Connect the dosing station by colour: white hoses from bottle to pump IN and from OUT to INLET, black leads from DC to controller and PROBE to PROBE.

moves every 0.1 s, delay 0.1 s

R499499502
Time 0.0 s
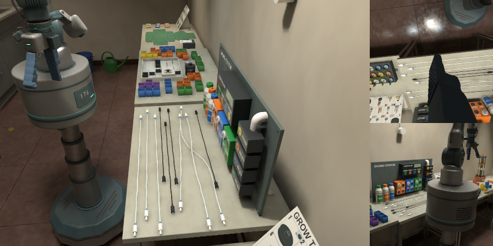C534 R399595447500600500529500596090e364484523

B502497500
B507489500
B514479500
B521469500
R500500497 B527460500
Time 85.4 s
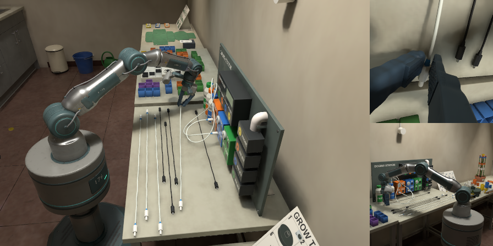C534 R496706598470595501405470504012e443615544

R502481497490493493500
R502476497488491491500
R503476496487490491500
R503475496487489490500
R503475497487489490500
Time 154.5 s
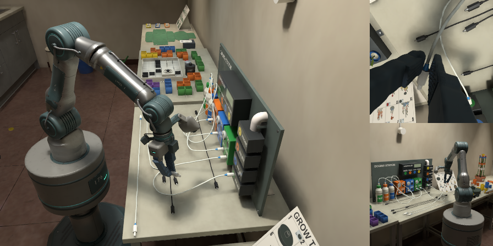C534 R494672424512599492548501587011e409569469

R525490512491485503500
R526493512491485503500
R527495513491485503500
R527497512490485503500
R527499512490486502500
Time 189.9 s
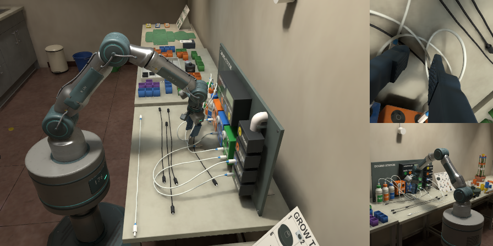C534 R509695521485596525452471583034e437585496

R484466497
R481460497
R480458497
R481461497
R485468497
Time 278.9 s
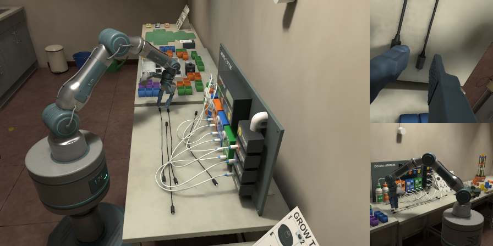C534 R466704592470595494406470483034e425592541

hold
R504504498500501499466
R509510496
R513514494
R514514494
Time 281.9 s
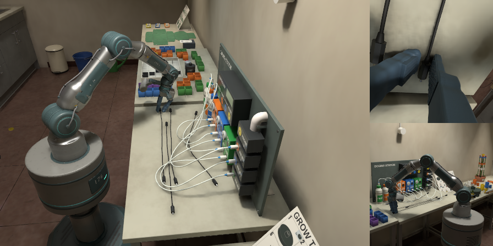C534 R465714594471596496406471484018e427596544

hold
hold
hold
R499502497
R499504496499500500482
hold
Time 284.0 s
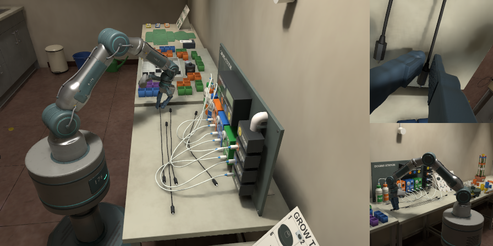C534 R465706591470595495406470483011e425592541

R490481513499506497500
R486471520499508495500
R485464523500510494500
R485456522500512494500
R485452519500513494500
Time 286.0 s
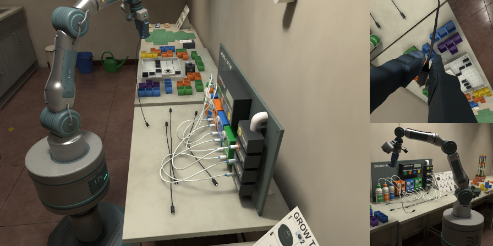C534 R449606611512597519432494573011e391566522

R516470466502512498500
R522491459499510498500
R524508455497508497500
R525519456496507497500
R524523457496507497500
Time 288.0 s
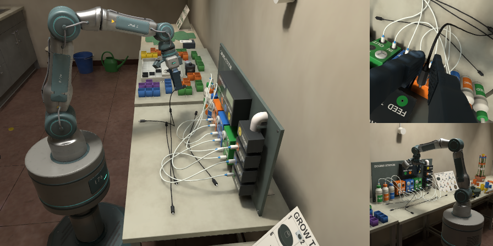C534 R499643521524595483478523595011e394562499

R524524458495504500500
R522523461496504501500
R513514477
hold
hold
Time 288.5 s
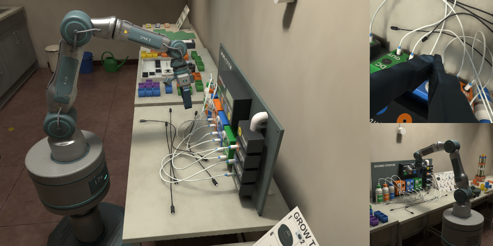C534 R508654503521595476483527595000e405566498

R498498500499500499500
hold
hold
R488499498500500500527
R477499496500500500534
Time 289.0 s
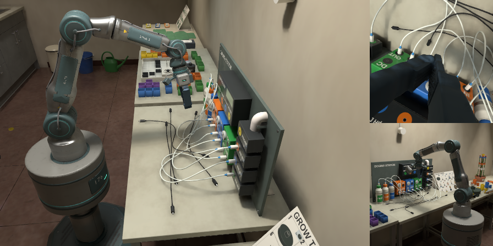C534 R508654503522594475483529594000e405566498

R466498494
R462498494
R467498495
R476499496
R487500497
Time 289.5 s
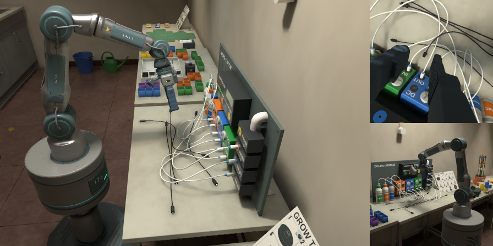C534 R491654501523594475483529594034e390561495

R495499499
hold
hold
R495499505499494502500
R491499511498487504500
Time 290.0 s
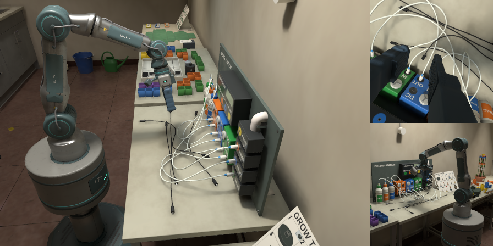C534 R489654501522594475482529594034e388561494

R489500514497484505500
R489500514497483505500
R490501515497482506500
R489502514497483506500
R489503514497483506500
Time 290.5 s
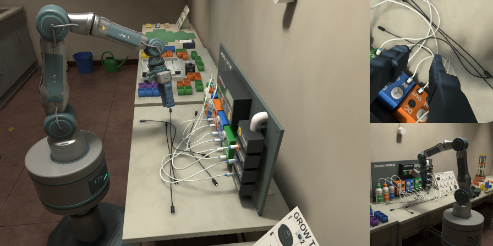C534 R484655509520595477451530582034e387561495

R489502514497483505500
R489503514497483505500
R489504513497483505500
R490504514497483506500
R490504514498483506500
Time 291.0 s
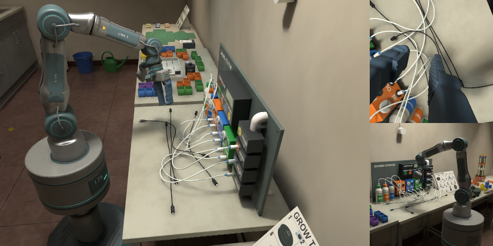C534 R479657518518596477424528559034e386561497

R490505513498483505500
R489505513497483505500
R489505514497483505500
R490506513498483506500
R490506512498482506500
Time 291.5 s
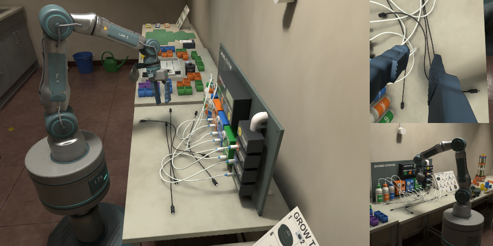C534 R474661526515596477407522529034e387561499

R490506512498482505500
R490507513497483505500
R490507513497483505500
R490507513498483505500
R490507512498483505500
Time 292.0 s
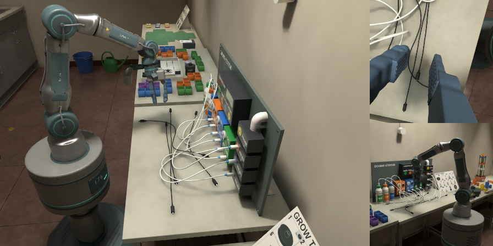C534 R470665533513596477401512495034e389562502

R490507512498483506500
R491508512498483506500
R491508512498483505500
R490508512498483505500
R490508512498483505500
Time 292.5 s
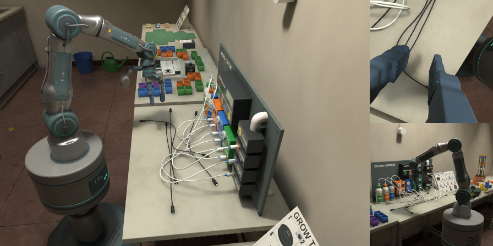C534 R465670540510597477407501463034e391562505

R491508512498483505500
R491509512498482505500
R491509512498482505500
R491509511498483506500
R491508511498483506500
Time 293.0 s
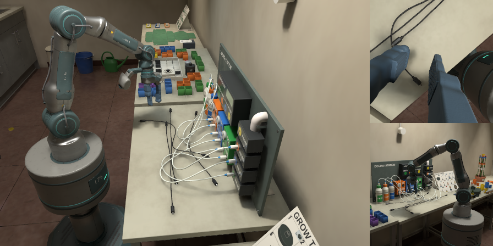C534 R461675547508597476425490434034e393564509

R491508511498483505500
R491509512498483505500
R491510511498483505500
R491510511498483505500
R491509511498483506500
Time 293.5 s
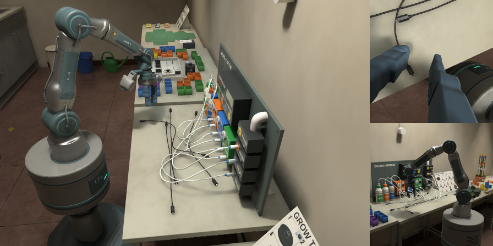C534 R457681554506596474452480415034e396566515

R491509511498483506500
R491510510498482505500
R492511510498482505500
R492511510498483506500
R493512509498484506500
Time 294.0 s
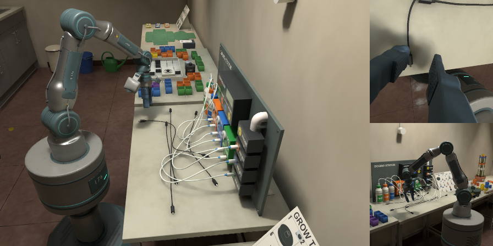C534 R453687561505596472486472405034e398568521

R493512507499484505500
R493513506499486504500
R493518507499491503500
R494524507
R495524504
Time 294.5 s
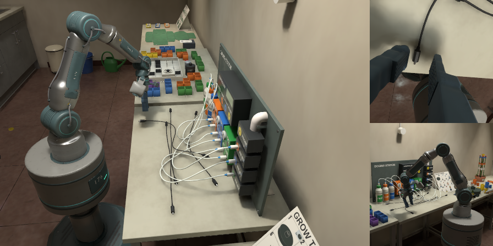C534 R450697565504595470511470405034e401572528

R497519500
R498510499
hold
hold
hold
R501508498500499500484
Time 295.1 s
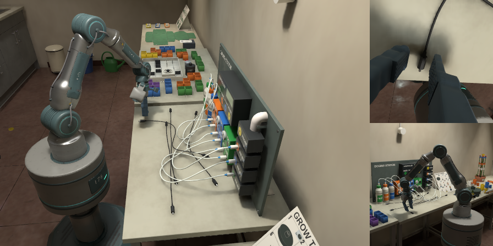C534 R449704566504595470511470405034e404575532

R502517497
R501518496
R500514496
R500511496
R500510497
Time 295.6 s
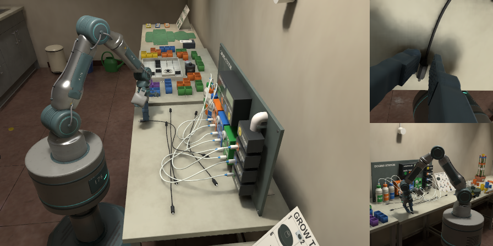C534 R450711564504595470512470405018e407578535

R499507498
R499503499
R499503498500500500483
hold
hold
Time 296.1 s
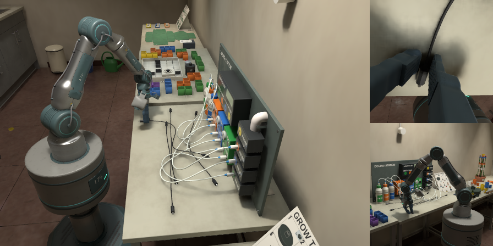C534 R450714564504596471512471405017e408579536

hold
hold
hold
R499497498
R499488498
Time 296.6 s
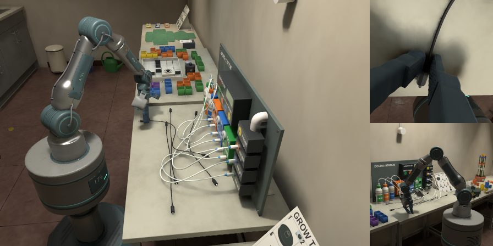C534 R450714564504595470512470405011e408579536

R499480499
R499478499
R499483499
hold
hold
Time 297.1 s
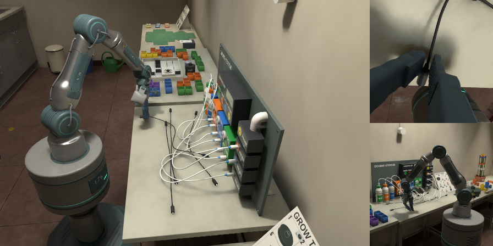C534 R450706563504595470512470405011e405575532

R499499500
hold
R497495503501504498500
R494489509502510496500
R491483513503514495500
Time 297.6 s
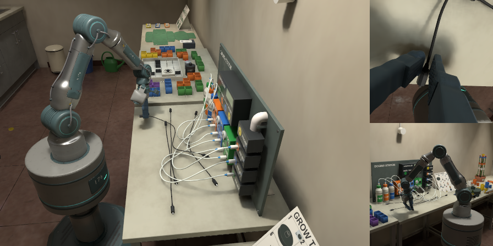C534 R450705564504595470509470405011e405575532

R490480514504516494500
R491479514504517494500
R492478514504517495500
R492477513504517495500
R493475512505518495500
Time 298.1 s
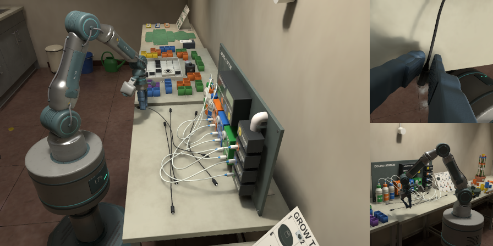C534 R446694573506597475474478406011e397571528

R494475510505518495500
R495475510505517496500
R495475509505517496500
R496474508505518496500
R497473507505518496500
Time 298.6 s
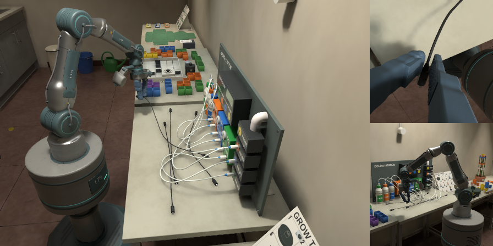C534 R443682578508598481445489417011e393568524

R497472507505517496500
R498472506505517497500
R499472505505517497500
R500472505505518497500
R499472504505518497500
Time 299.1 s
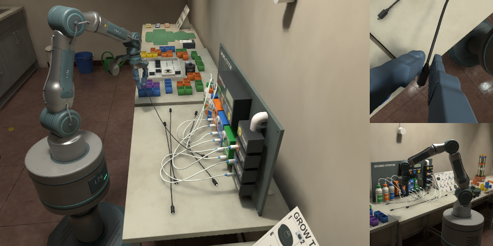C534 R443668582510599487420500440011e388565518

R500472503506517498500
R501471503506517498500
R501471502506518498500
R501471502506518498500
R500471502506517498500
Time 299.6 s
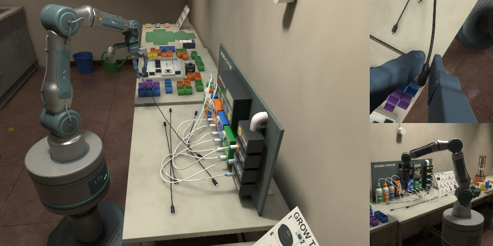C534 R444651585512599495404510475011e384562511

R500471503506517499500
R501471503506518500500
R502471502506518500500
R501470502506517499500
R500469502506517499500
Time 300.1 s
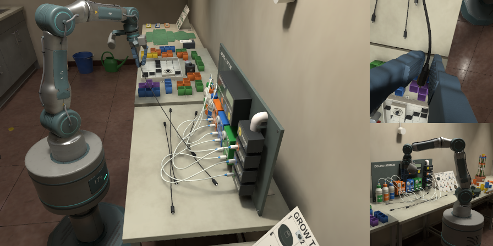C534 R445637586512599501401512506011e383561508

R500470502507518500500
R501470503507518501500
R501470502507517501500
R501469503507517501500
R501469502507517502500
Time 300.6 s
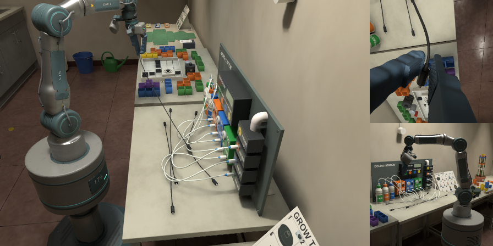C534 R446621588514599509409509540011e381561505

R502469501507517502500
R503469499507517502500
R504469498507517502500
R507471494507517502500
R511474489506517503500
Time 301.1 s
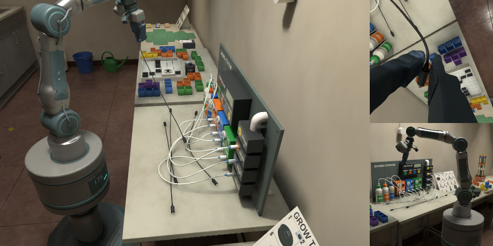C534 R449603588515597519429498571011e381561503

R517481480504514502500
R526493468500511499500
R530506460497509497500
R529517458495508497500
R527524459494508497500
